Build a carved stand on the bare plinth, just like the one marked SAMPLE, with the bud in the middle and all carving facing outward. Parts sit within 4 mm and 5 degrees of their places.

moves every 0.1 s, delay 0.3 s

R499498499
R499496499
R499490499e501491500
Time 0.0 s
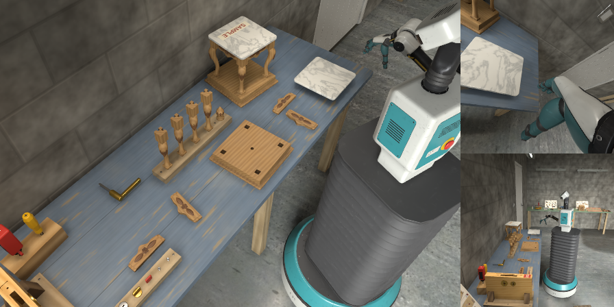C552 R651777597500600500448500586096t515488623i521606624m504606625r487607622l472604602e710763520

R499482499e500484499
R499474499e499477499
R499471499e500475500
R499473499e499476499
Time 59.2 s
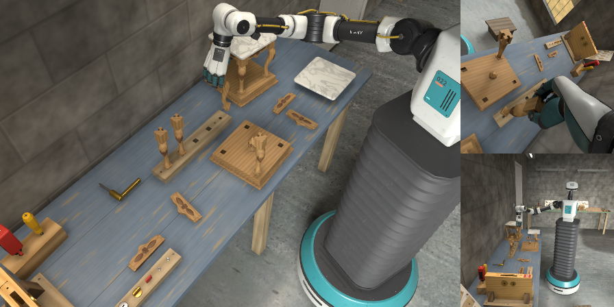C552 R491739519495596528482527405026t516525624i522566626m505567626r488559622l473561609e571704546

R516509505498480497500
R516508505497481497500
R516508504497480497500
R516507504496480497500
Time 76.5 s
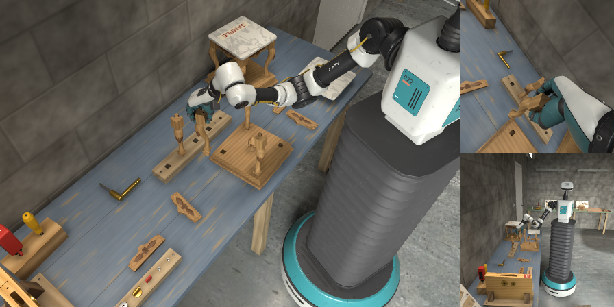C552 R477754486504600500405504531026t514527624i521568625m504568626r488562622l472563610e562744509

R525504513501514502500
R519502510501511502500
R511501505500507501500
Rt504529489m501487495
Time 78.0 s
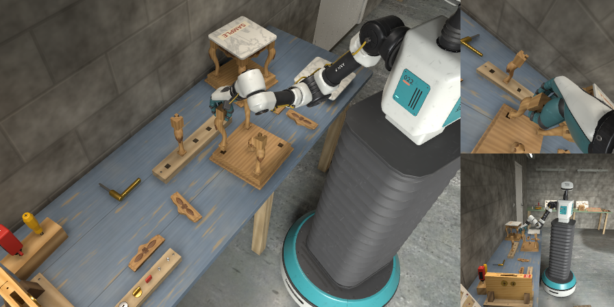C552 R491758494500600500419500558026t516527624i521568625m504568626r488562622l472563610e572748515

hold
R501498497
R501498495501499500500
R500497493502499500500
R500498493
R501500495501500500500
R501503498
R501505499
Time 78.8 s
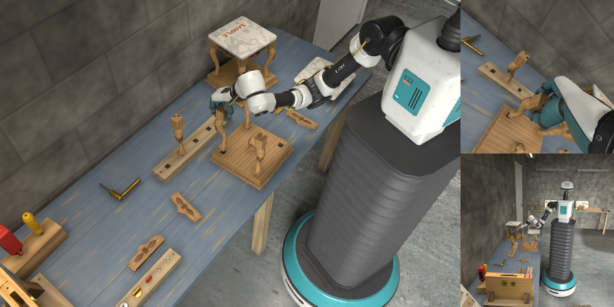C552 R491758493500600501418499558026t516527624i521568625m504568626r488562622l472563610e572749511

R501505500
R501504499
R501504499
R501504499
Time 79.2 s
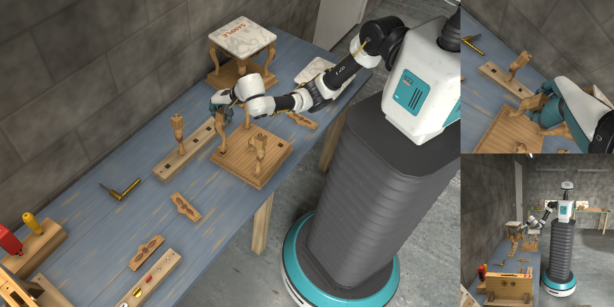C552 R491760492500600502418499558026t516527624i521568625m504568626r488562622l472563610e573750510

R501504499
R501504499t501529490
R501505499
R501505500
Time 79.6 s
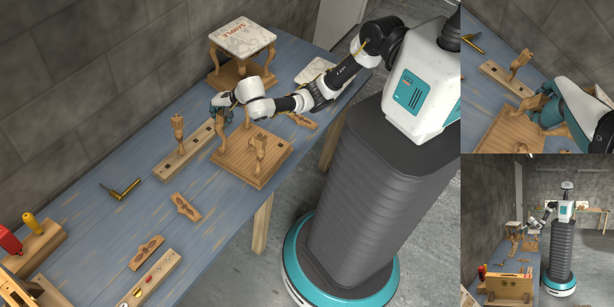C552 R491762492500600502418499558026t516527624i521568625m504568626r488562622l472563610e575750510

R501504499
R501504499
R501504499
hold
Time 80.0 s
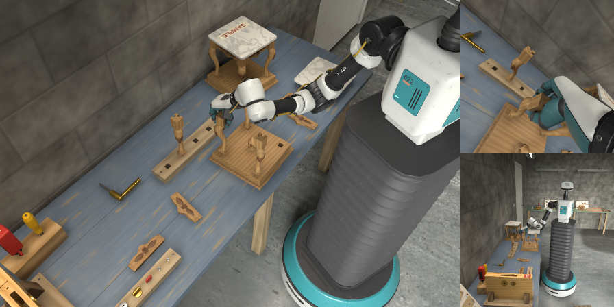C552 R491765492500600502418499558026t515526624i521567625m504568626r488562622l472563610e576751511

Rt503530489
hold
hold
Rt502521493i500487496m500491496
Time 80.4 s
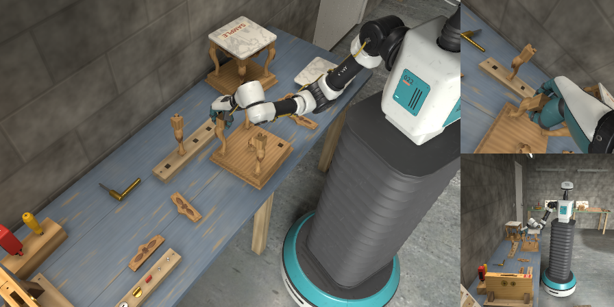C552 R491766492500600502418499558027t515526624i521567625m504568625r488562622l472563610e576751511

R501499499t501506499i500496499m500497499
Rt500499500i500501500m500501500r500501500l500501500
Rt500497500i500504500m500504500r500504500l500504500
Rt500494500i500505500m500505500r500507500l500507500
Rt500487500i500513500m500511500r500512500l500516500
Rt500491500i500510500m500508500l500513500
Rt500495500i500505500r500510500l500510499
Rt501500500i500499500
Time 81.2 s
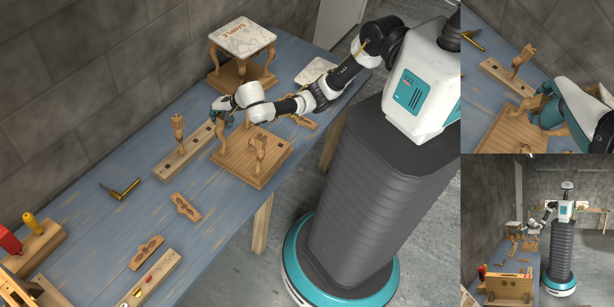C552 R491766492500600502418499558040t515519624i521574626m504574626r488569622l472572610e577751511

Rt500501500
R501495499t500501500
R501484499
R499471499r500501500
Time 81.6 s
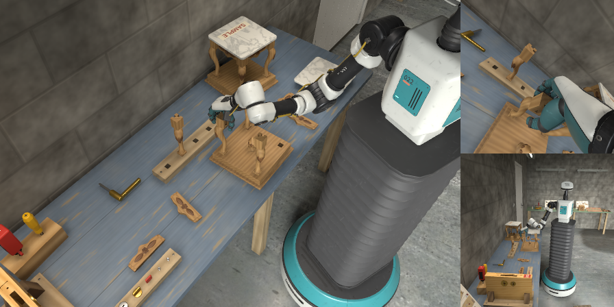C552 R491766492500600502418499558050t515514624i521579626m504579626r487579622l472582609e577751511

R494459499501501501500i500501500
R487458498502501502500t500498500i500502500m500501500r500502500l500501500
R471470497502501502500
R456484498502501502500m500502500r500502500l500502500
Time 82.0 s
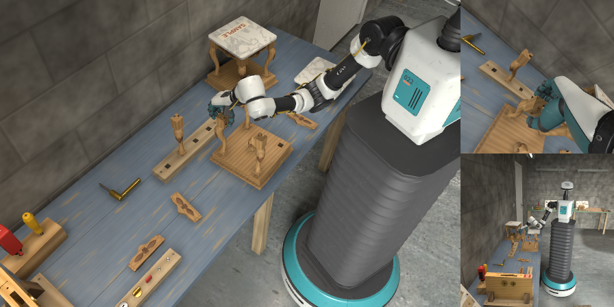C552 R490756492500600502419498558049t515515624i521579626m504579626r487579622l472582609e571749510

R448492498501502500500i500501500
R446494499499501500500
R449494500498501499500
R454494501498501499500
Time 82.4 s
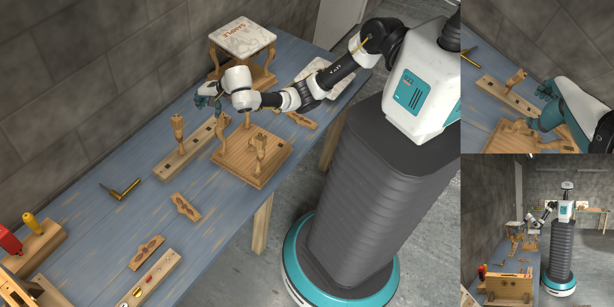C552 R474748491498600504420496560053t515513624i521581626m504581626r487581622l472583609e558742502

R462494501498501500500
R472495501498500500500
R485496501
hold
